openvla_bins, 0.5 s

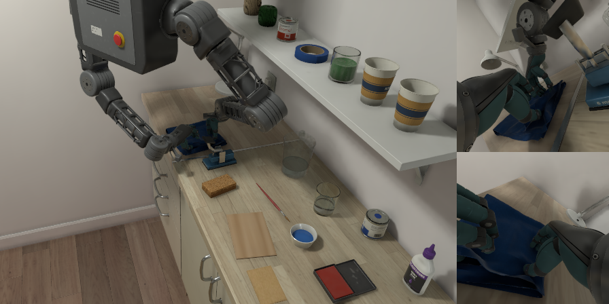R -69 -72 1738, -8 82 57, -31 -56 77, 43, tips 15 18 124, 21 76 126, 4 76 125, -13 76 122. L -143 -43 1657, 31 30 90, -42 89 -15, 30, tips 15 -24 124, 21 -70 125, 4 -70 125, -13 -70 122. Base. Camera 958, 6 -82 -57

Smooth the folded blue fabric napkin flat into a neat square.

128 128 128 128 128 128 114 128 128 128 128 128 128 128 128 128 128 128 128 126 131 128 128 128 128 59 128 123 128 128 131 128 128 131 128 128 133 128 128 128 128
